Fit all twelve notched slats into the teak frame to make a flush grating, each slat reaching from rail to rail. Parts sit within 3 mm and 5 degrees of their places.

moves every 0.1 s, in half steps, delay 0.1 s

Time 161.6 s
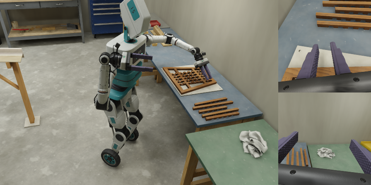C535 R526653547600507497497500400128e452723540 L659751666545564438419500441029e576705763

L517494478494476495500
L515500477492478494500e509504484
L513502480494482495500
L508500483495486496500
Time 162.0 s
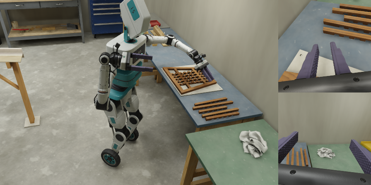C535 R526653547600507497497500400128e452723540 L662750660557559443430500429029e579706759

L503502492
L501502498498498499500
hold
hold
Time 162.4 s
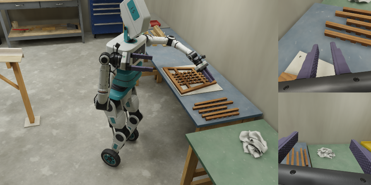C535 R526653547600507497497500400128e452723540 L663751659561557445433500426029e579708758

B501500499
B507500490
B518500474
R501502496 L504502495 B530499457
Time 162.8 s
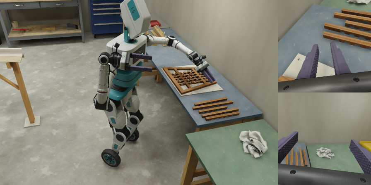C535 R524653545600507495495500400128e452723540 L664750654560557443431500427029e581708756

L503504492 B539498445
B544497440
B543498441
B537498447
